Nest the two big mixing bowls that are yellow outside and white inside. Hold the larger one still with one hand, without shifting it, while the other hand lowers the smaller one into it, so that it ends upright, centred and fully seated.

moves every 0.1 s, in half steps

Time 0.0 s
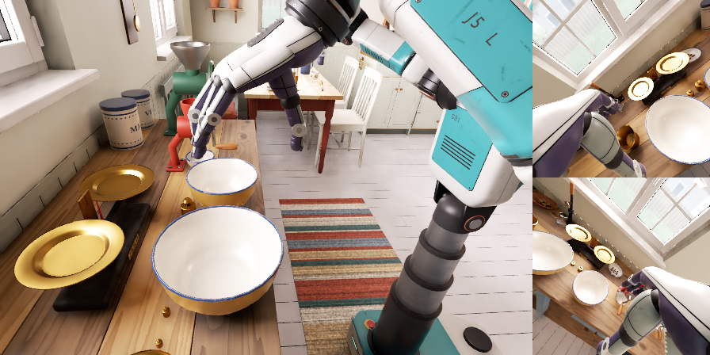C532 R524529440500600500400500493093t515490622i521603619m504605623r487605619l472601598e571514515 L499535329500600500600500507093t515510622i521397619m504395623r487394619l472398598e579534293

R500502500 L500502500
R497512499499498503500t500504500i500497501m500496500r500496500l500498501 L503510501499504503500t500496500i500503501m500504500r500504500l500502501
R493528499498494505500t500507500i500494502m500493500r500493500l500495503 L507522501501508506500t500493500i500506502m500507500r500507500l500505503
R488542499498490505500t500510500i500491503m500490500r500490500l500493504 L509536500502514513500t500490500i500509503m500510500r500510500l500507504
R483554497497486508500t500511500i500490503m500489500r500490500l500494503 L510548497502518517500t500489500i500510503m500511500r500511500l500506503
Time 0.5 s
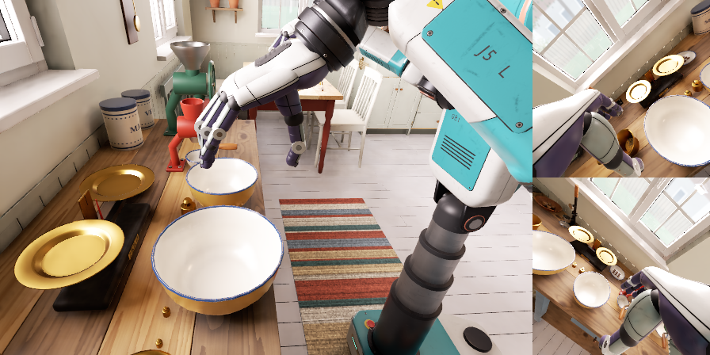C532 R521536440497600499401496487083t515498622i521596621m504597623r488597620l472596601e572518517 L500540329493600500600507499083t515502622i521404621m504403623r488403620l472404601e583538290

R479566497496484511500t500511500i500489502m500489500r500489500l501493503 L513558498501522520500t500489500i500511502m500511500r500511500l501507503
R477574498495482513500t500511500i500489501m500489500r500489500l501492503 L513564500501526521500t500489500i500511501m500511500r500511500l501508503
R474578497495482513500t500510500i500489501m500489500r500489500l501491503 L513568500502526523500t500490500i500511501m500511500r500511500l501509503
R474582497495482513500t500507500m500489500r500489500l500490503e518544523 L515568499502526523500t500493500m500511500r500511500l500509503
R474582497495480513500t500506500i500494500m500495500r500496500l500491502e518542520 L515568499501528521500t500494500i500506500m500505500r500504500l500509502
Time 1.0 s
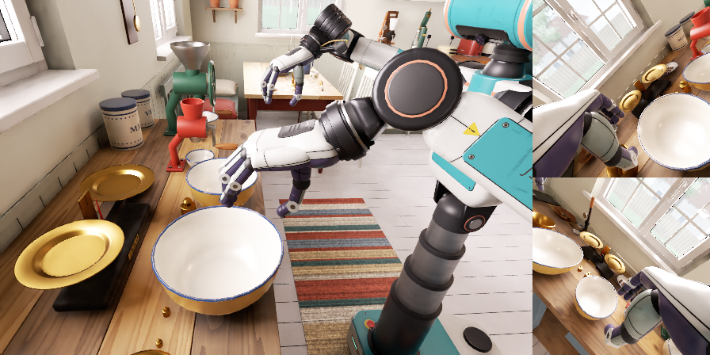C532 R514556439486599493406484471053t515513622i521581623m504580623r488580620l472583606e575531524 L502558329473596505593527475053t515487622i521419623m504420623r488420620l472416606e600549280

R474582497495480513500t500505500i500497500m500495500r500496500l500498501 L515568499501528521500t500495500i500503500m500504500r500504500l500502501
R472584498494480514500t500505500m500498500l500498500 L513570500502526523500t500495500m500502500l500502501
R472584498494480514500t500500499i500498500l500499500 L513570500502526523500t499500500i500502500l500501500
R472582498495482513500t500501500 L515570499502528523500t500499500
R473578500495482513500i500499500m500499500e509528505 L513570500502528523500i500501500m500502500
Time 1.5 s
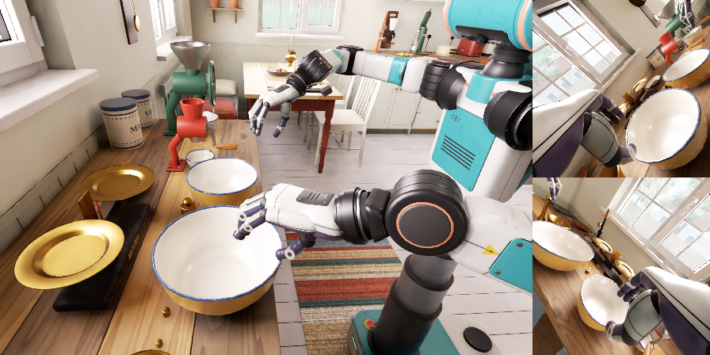C532 R506579437476596485415471455046t515517622i521577623m504577623r488578620l472580607e579543527 L506576330455588515575546453046t515483622i521422623m504423623r488422620l472420607e616552275

R475572499494482512500t501510498i500495499m500496499 L511566499501526521500t501490498i500506500m500504500
R479566499496484511500t499500500i500499500m500500499 L511556499501522520500t500501500i500501500m500500499
R484554499495488509500t500499500m500501500l501498501 L510546497501518515500t500501500m500499500
R486542498497492508500 L506538499502514513500i500497500
R490528498498494505500i500501500 L502524499500508509500e503508501
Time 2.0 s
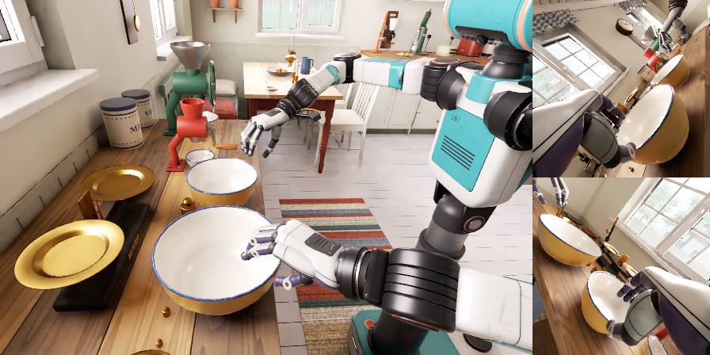C532 R500593437470593479424463446044t515518622i521576623m504577623r488578620l473578607e580550528 L507589330445580524558557442044t515482622i521423623m504423623r488422620l472420607e621556274

Rl499501500 L502510499
hold
L504502500500502500500
R500502500
R500502500
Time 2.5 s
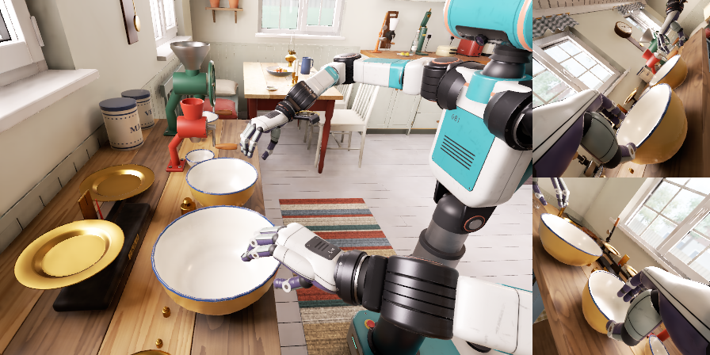C532 R500594437470593478425462446044t515518622i521577623m504577623r488578620l472579607e580550528 L507589330445580525556557441044t515482622i521423623m504423623r488422620l472420607e621556275

hold
hold
hold
R500502500 L502504499
L501502502
hold
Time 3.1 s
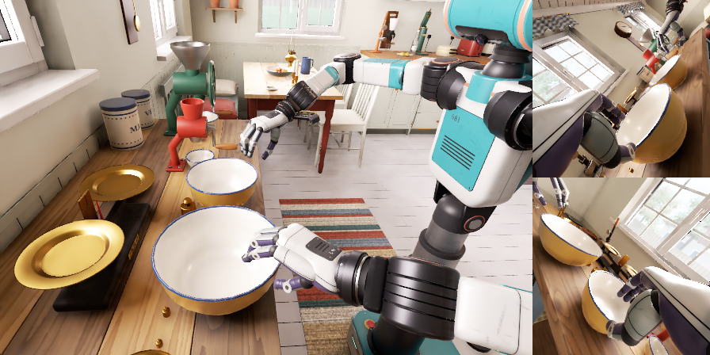C532 R500594437470593478425462446044t515518622i521577623m504577623r488578620l472579607e580550528 L507589330445580525557557441044t515482622i521423623m504423623r488422620l472420607e621556275

L500502500
hold
R502504499t500502500i500498500m500498500r500497500l500498500 L500506500t500497500i500503500m500502500r500503500l500510501
R499518498t500505500i500495500m500495500r500494500l501495501 L501520502t500495500i500506500m500505500r500506500l500513501
R498534496l501495501 L499532503t500495500i500506500m500505500
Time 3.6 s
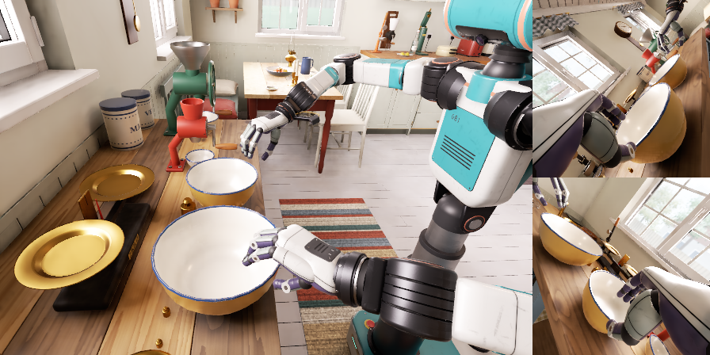C532 R500595436470593478425462446041t515520622i521575623m504576623r488576620l472577607e580551527 L507591330445580525557557441040t515480622i521425623m504425623r488425620l472428607e621557275

R496542497t500504500i500495500m500495500r500494500l500493501 L498542505t500495500i500507500m500505500r500506500l500508500
R495544498t500504500i500495500m500495500r500494500l500494500 L496544506500498500500t500496500i500507500m500505500r500506500l500506500
R496540495t500504500i500495500m500495500r500494500l500497500 L495540504t500496500i500507500m500505500r500506500
R496532495t500504500i500495500m500495500r500494500l500498500 L497532504t500496500i500507499m500505500r500506500l500504500
R496524497t500504500i500495500m500495500r500494500l500496500 L499524503t500495500i500507499m500505500r500506500l500503500
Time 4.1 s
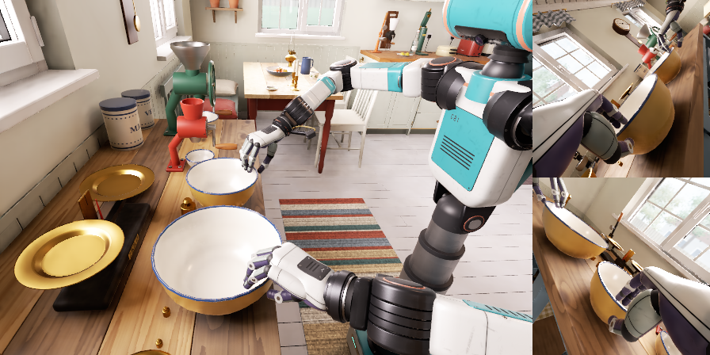C532 R498606435470593478425462446027t515526622i521567623m504568623r488566620l472570608e578557526 L506601332445580524557557441024t515474622i521436623m504433623r488434620l472438608e620563276

R502516499t500504500i500495500m500495500r500494500 L501514502t500495500m500505500r500506500l500503500
R500510500t500505500i500494499m500495500r500494500 L500510500t500495500i500498500m500505500r500506500l500503500
Rt500505500i500499500m500495500r500494500l500496500 L500508500t500495500m500505500r500506500
R501504502t499505500m500495500r500494500l500495500 L500506500t500495500m500505500r500501499
Rt499505500m500495500r500498499l500494500 Lt500495500m500505500
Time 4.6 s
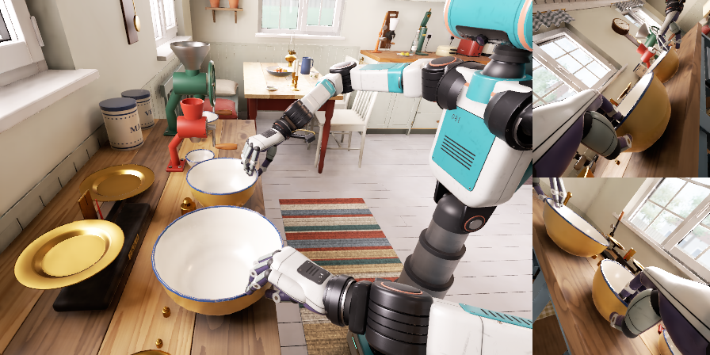C532 R498608435470593478425462446016t516532622i521564623m504561623r488559620l472565608e578558525 L506603332445580524557557441015t515467622i521436623m504440623r487440620l472442608e619565277

Rt500505500m500495500r500499499l500499500 Lt500495500
R502502499t500505500m500495500 Lt500496498i500504499m500501499r500501500l500501500
Rt500505500m500495500 Lt501486494i499510498m500504498r500501500
Rt500505500m500499500 Lt503477488i499516496m500507496r500503499
R503502501t500505500m500500499 Lt503475486i499517495m500509496r500505498
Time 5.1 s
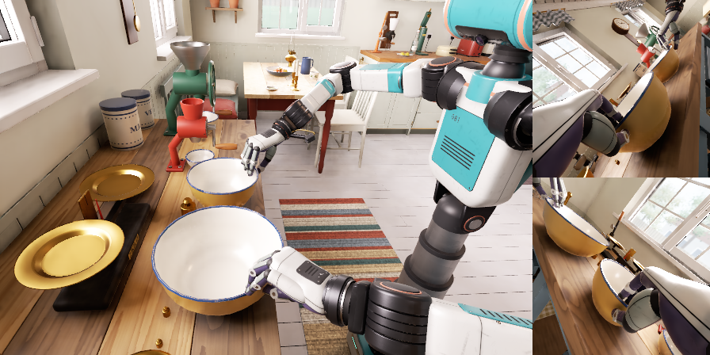C532 R498608435470593478425462446005t515539622i521564623m504555624r487558620l472564608e578558525 L506603332445580524557557441002t516458620i521439622m504443623r488440619l472443608e619565277

Rt500505500 L502500499t504474484i499519493m501510495
Rt501510495i500493498m500494497r500498499l500494499 Lt504475486i500518494m501510496l501501500
Rt503523487i499484496m501489496r501496499 Lt504477488i500516495r501503499l501502500
Rt506533477i499478493m501485494r501494498l501494499 L502500499503500501500t503478488m500509496
Rm501487494l501498500 Lt503479489i499515495l500501500
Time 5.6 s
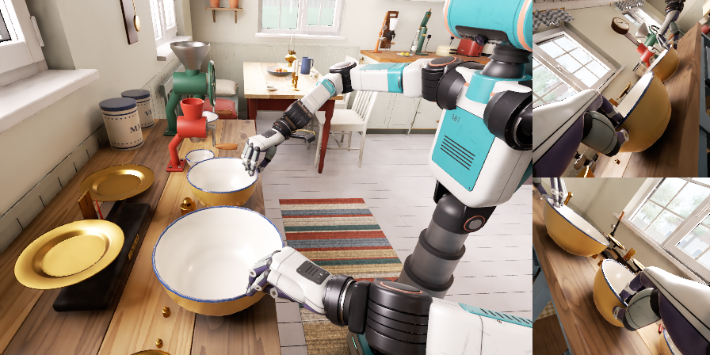C532 R499608435470593478425463445000t516543621i521560622m504553623r488556619l472560608e578558525 L506603332445580524557557441000t516457620i521440622m504444623r488441619l473444607e619565277

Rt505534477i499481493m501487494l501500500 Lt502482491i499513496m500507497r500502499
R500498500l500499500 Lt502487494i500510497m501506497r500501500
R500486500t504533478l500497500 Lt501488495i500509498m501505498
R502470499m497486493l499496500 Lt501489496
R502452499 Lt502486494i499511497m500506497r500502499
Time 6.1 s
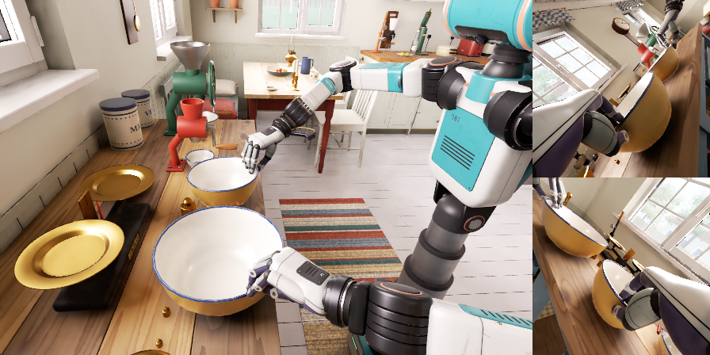C532 R498606435470593478425463445000t518543621i521559622m509553623r488555619l473560608e578556525 L506603332445580525557557441001t516458620i521440622m504443623r488441619l473445607e619565277

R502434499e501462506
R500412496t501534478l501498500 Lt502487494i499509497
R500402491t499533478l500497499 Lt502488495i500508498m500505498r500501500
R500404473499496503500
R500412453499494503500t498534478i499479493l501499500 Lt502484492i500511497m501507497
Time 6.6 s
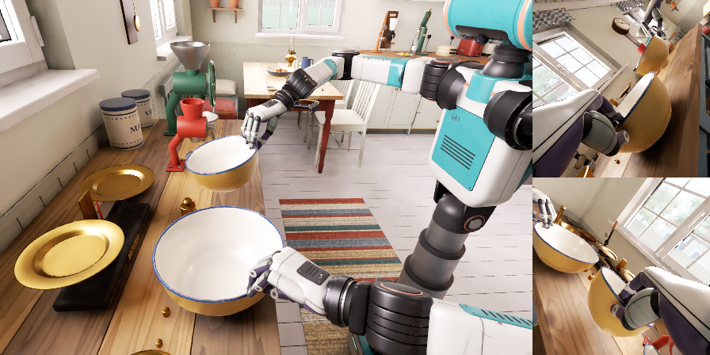C532 R499583432471593478425463445000t521543621i521561622m508552623r488554618l472556607e576546525 L506603332445580525557557441002t516458620i521440622m504443623r488441619l473445607e620565277

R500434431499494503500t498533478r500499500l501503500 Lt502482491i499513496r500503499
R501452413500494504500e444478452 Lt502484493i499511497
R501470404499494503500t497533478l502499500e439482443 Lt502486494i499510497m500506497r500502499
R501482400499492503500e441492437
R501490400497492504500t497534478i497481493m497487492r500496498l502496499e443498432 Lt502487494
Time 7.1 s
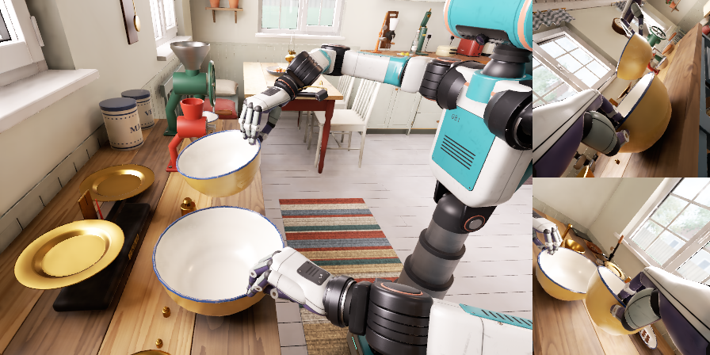C532 R499571409472593477429464440000t520542621i523560622m508552623r488555619l474558607e561541511 L506603332445580525557557441001t516458620i521440622m504444623r487441619l473445607e620565277

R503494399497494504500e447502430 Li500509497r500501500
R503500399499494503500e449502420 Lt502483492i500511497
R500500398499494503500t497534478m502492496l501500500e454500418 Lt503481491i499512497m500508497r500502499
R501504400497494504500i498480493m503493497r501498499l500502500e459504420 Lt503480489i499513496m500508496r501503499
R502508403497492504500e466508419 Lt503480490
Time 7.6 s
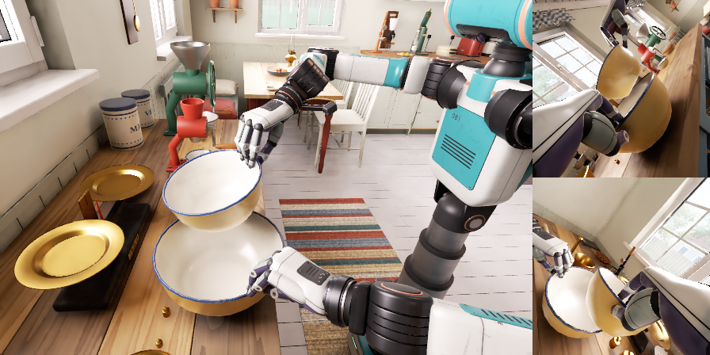C532 R499571380474593475432464436000t519543621i522561622m503551623r488555619l474558607e548541489 L506603332445580525557557441001t516458620i521440622m503444623r487441619l473445607e620565277

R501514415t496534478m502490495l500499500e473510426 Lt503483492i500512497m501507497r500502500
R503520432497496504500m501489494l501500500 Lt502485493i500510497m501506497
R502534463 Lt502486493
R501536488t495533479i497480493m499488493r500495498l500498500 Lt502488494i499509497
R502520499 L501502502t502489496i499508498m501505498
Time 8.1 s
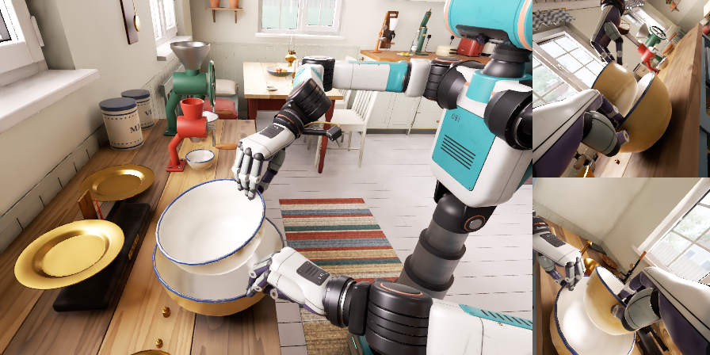C532 R500579365475593474435464434000t519543621i522561623m506552623r488557619l475559608e544546476 L506603332445580525557557441001t516458620i521440622m504444623r487441619l473445607e619565277

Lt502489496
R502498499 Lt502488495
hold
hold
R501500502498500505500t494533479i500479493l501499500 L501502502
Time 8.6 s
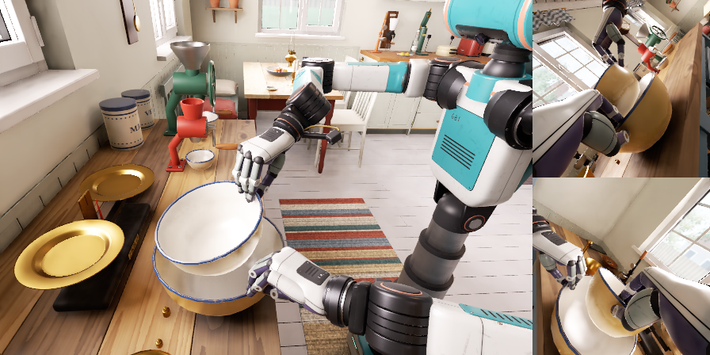C532 R500579365474593473435463434000t519543621i520561622m507552623r488555619l474557607e544547476 L506603332445580525557557441002t516459620i521440622m505444623r487441619l473445607e619565277

R504516500497500508500
R506534499494500512500
R507550497494500516500
R509558496495498518500t493533479i498481493m498488493l500499500e508554503
R511556495495498513500
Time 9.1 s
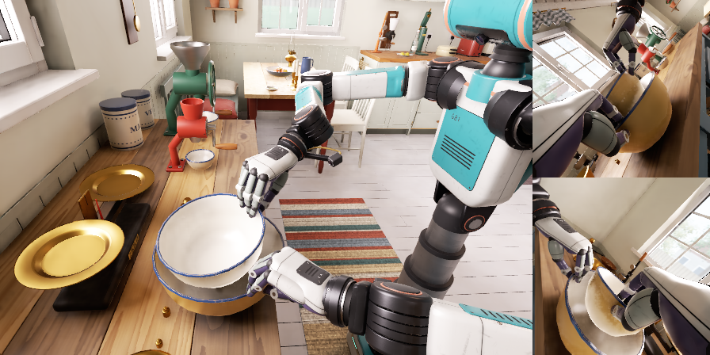C532 R500588364467590471438456435000t519542621i522561622m507552623r488556619l475557607e545557476 L506603332445580525557557441002t516459620i521440622m505444623r487441619l473445607e619565277

R507550497495500509500
R504538498496500506500t492533479m497486492
R504528498
R503518496505500497500
R501512497513500489500t493533479m501489494
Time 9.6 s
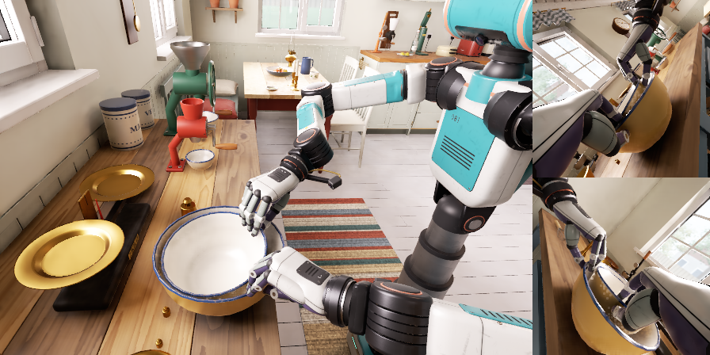C532 R502600363464589471440454434000t518542621i522560622m503552623r488556619l474557607e547565475 L506603332445580525557557441002t516459620i521440622m505444623r487441619l473445607e619565277

R499504498518500482500
R500504500524500475500
R502506499525500474500i498484495
R504510498527500474500
R503512501527500474500e489452454
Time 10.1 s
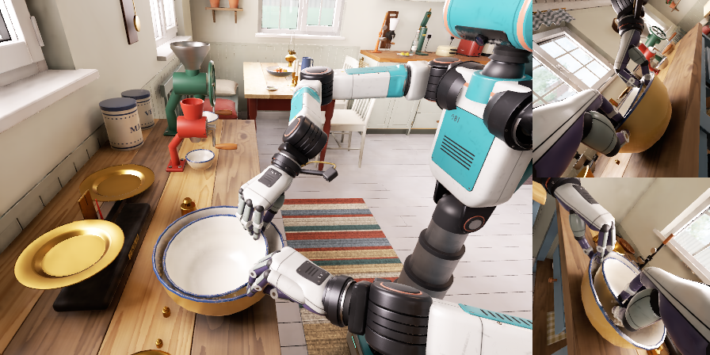C532 R502602364485599492433484427000t516543621i521557622m503552623r488554618l474556607e542551466 L506603332445580525557557441002t516459620i521440622m505444623r487441619l473445607e619565277

R504512500526500476500e493462452
R504510500523500478500e495476452
R504512500519500480500m502488493r501500500l498499500 L502502499
R501508502512500488500t496534478m502487492r500499500 L500502500
hold
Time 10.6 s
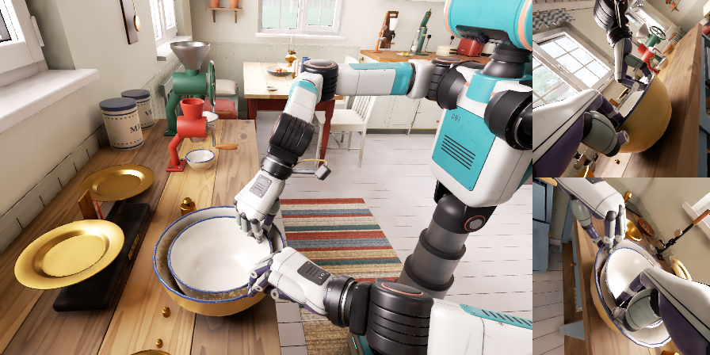C532 R504605364503599510433510427000t515541622i520556621m505552623r489553618l473555607e542546456 L506603332445580525557557441002t516459620i521440622m505444623r487441619l473445607e620565277

hold
R504502500t496534478m503489494l500498500
hold
hold
R500502500t498511495i500506501m500502500r499510502l500506501 Lm500505497r501503499
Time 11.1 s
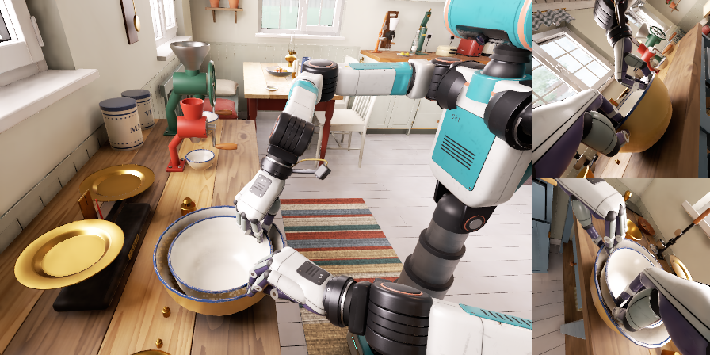C532 R504605364504599511433511427000t515541622i520556621m502551622r488552618l472553607e542546456 L506603332445580525557557441002t516459620i521441622m505444623r487441619l473445607e619565277

Rt501500500i499507501m499507500r501507500l499510501
Rt500501500i498507501m499507500r501509501l499510501
Ri497507501m499507500r501510501l500510500
R500502500504500498500t499500500i498507501m499507500r500511501l501511500 Lt503486494i500509497m500506497
Ri500507501m498509501r500511501l501512499
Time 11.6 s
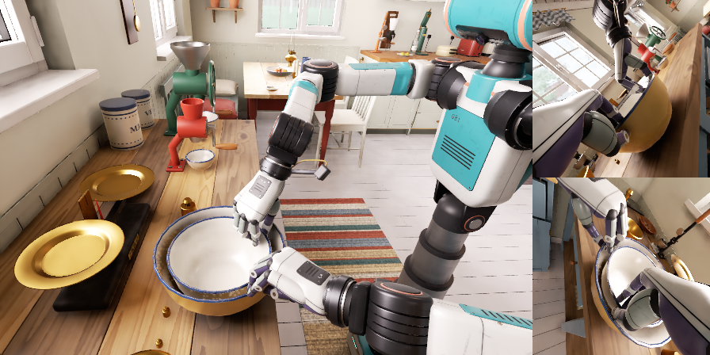C532 R504605364505599513433513427009t515541622i517568623m501562622r488568619l472570608e542546455 L506603332445580525557557441001t516459620i521441622m504444623r488442619l473445607e619565277

Ri501507501m497510501r500511500l501514498
Ri501507500m497511501r500512500l500512498 Lt503481491i499511497m500508497r500504499
Ri501507500m497512501r500511500 Lt504477488i499513496m500509496
Rt500501500i501507500m497510501 Lt504476487i499514495r500505498
Ri500507500m498507500 Lt504478488
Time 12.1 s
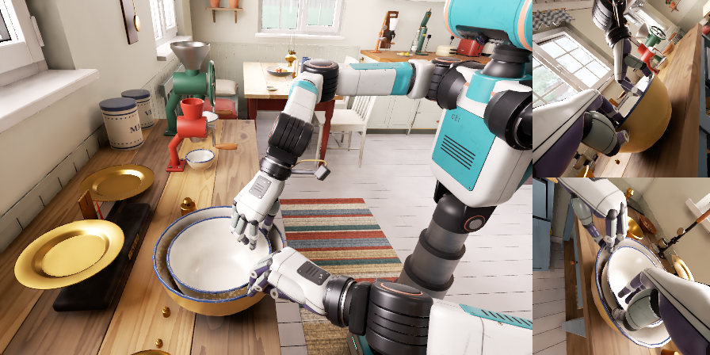C532 R504605364505599513433513427021t515541622i519577624m498577624r486582620l472583606e542545455 L506603332445580525557557441000t516458620i521441622m503444623r488442620l473445607e619565277

Ri500507500r501501500l500501500 Lt503481490i500512496m501508496
Ri500507500 Lt503482491i500511497r500504499
hold
R501504502
Lt503484493i499511497m501507497
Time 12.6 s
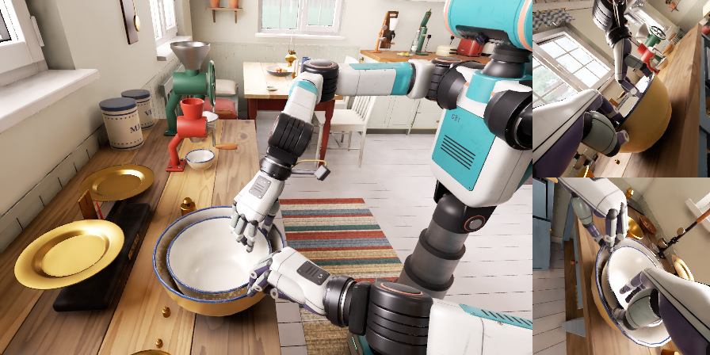C532 R504605364505599513433513427026t515542622i519586623m498579624r486584620l472584606e542546455 L506603332445580525557557441001t516458620i521441622m504444623r487442620l473445607e619565277

Lt503486494i499509497m501506497
Lt502488495i500508498m501505497
Lt502490496i500507498r501503499
Lt502488495
R503496501 Lt501494498i499504499m500503499r500502499
R504486503 Lt500499500i500501500m500500501r499500500
R507470505 Lt500501500i499500500r499499500l500499500
R509456509 Lm500499500r500499500
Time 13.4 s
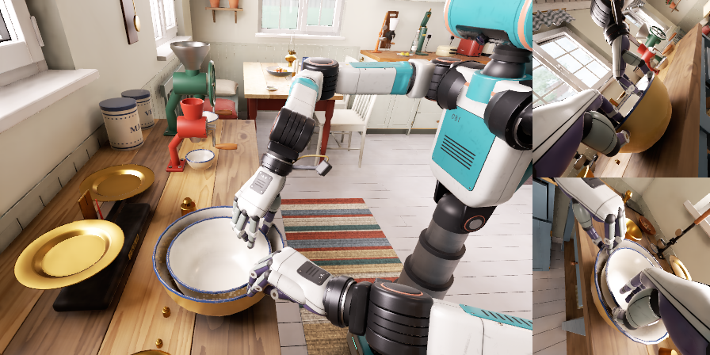C532 R505601365505599513433513427026t515542622i519586623m498579624r486584620l472584606e542544456 L506603332445580525557557441004t516460620i521439622m504443624r487441620l473445607e620565277

R514440515495500503500m501502500 Lt500501500i500499500m500499499r500499500l500498500
R522424523487502506500i501501500m503503500e504460549 Lt500501500m500498499r500499500l500498500
R532424534485504510500i502501500m504503500e510460571 L502502499r500499500
R542432542483502510500m504502499e515468582 Li500499500
R546448545483502510500m503501499 L504496498
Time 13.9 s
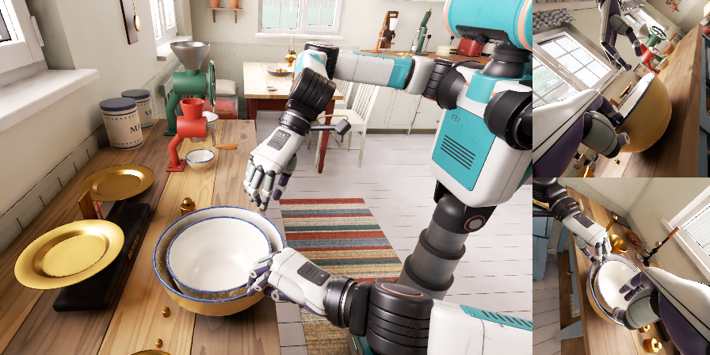C532 R512582372498600501431500427028t515542622i521587623m502582624r487584620l472584606e543535472 L506603331445580525557558442007t515461620i521438623m504441623r487439620l473442608e620565277

R539462539486502507500 L505484497
R527476525491502504500 L505470493
R511492510 L508456489i500501500
L515438484t500502500r500499500l500499500
L521426479t500503501i500501500m500499500l499493500
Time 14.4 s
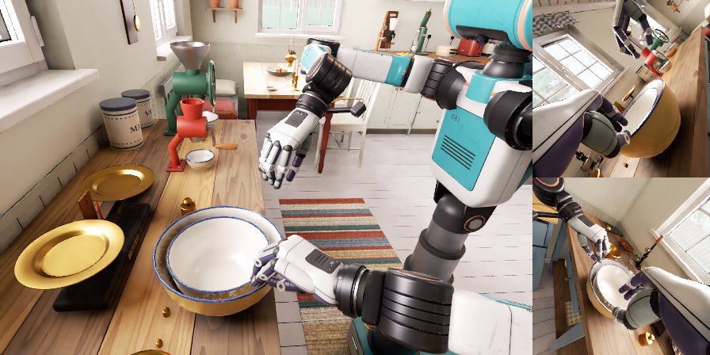C532 R517576378493600494430491429028t515542622i521587623m504582623r487584620l472584606e546534481 L508595330445580525557558442007t515461620i521438623m504441623r487439620l473442608e623558275

L530424470t500504501i500501500
L538434459
L539448457t500502501m500499500l500497500
L535460463
L525474474t500501501
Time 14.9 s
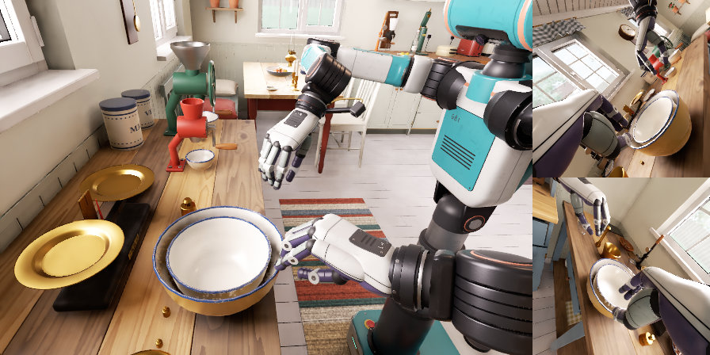C532 R517577378494600494430492429028t515542622i521587623m504582623r487584620l472584606e546534481 L518576319445580525557558441011t515465622i521439622m504439623r487438620l472435608e634541272

R503500501
hold
hold
hold
hold
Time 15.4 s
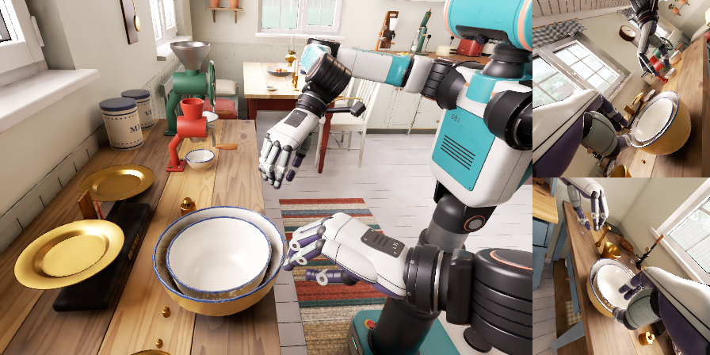C532 R517576378494600494430492429028t515542622i521587623m504582623r487584620l472584606e546534481 L519574318445580525557558441012t515466622i521439622m504439623r487438620l472435608e635538273

hold
hold
hold
hold
hold
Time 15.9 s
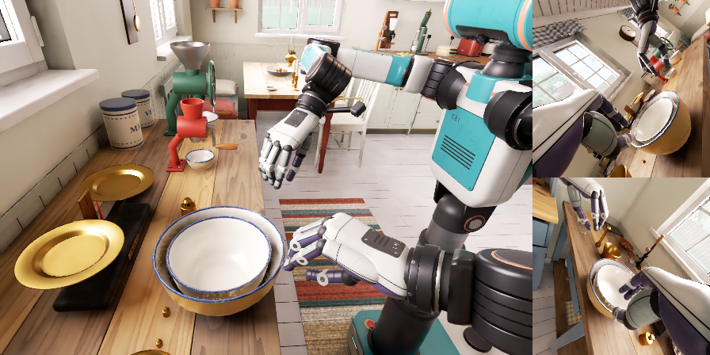C532 R517576378494600494431491429028t515542622i521587623m504582623r487584620l472584606e546534481 L519574318445580525557558442012t515466622i521439622m504439623r487438620l472435608e636538273

hold
hold
hold
hold
hold
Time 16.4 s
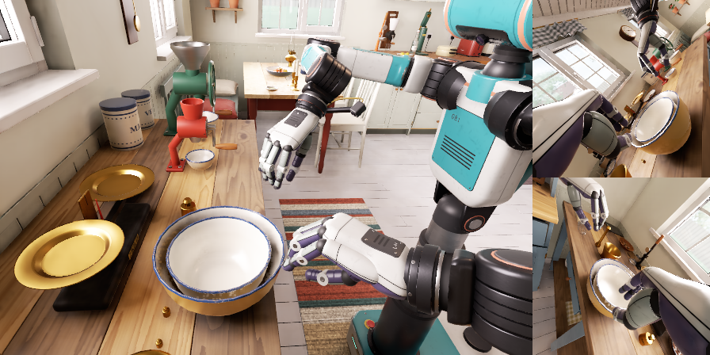C532 R517576378494600494431491429028t515542622i521587623m504582623r487584620l472584606e546534481 L519574318445580525557558442012t515466622i521439622m504439623r487438620l472435608e636538273

done
